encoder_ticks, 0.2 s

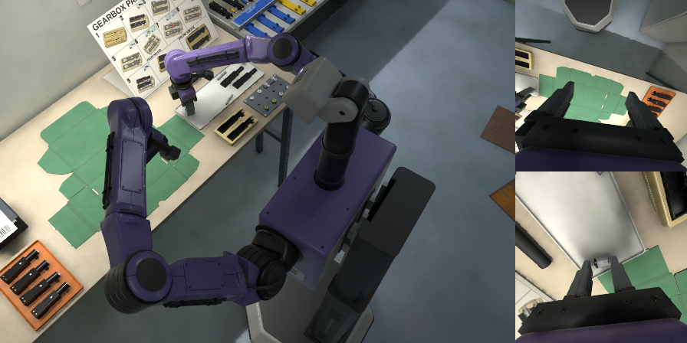R joints 101 15 53 54 -35 -84 -7, 643 -157 35, 0 0 -100, -88 47 0, 35. L joints 152 44 54 107 96 111 -167, 427 189 309, 0 0 -100, 0 100 0, 94. Torso joints 686. Base. Camera -108 499 1260, 29 -41 -86, -82 -57 0
3201,2215,2652,2663,1645,1093,1963,35,3774,2544,2659,3263,3143,3308,153,94,686,0,0,2048

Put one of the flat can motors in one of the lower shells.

3195,2216,2651,2664,1637,1108,1953,35,3774,2543,2660,3263,3143,3308,154,94,686,0,0,2048
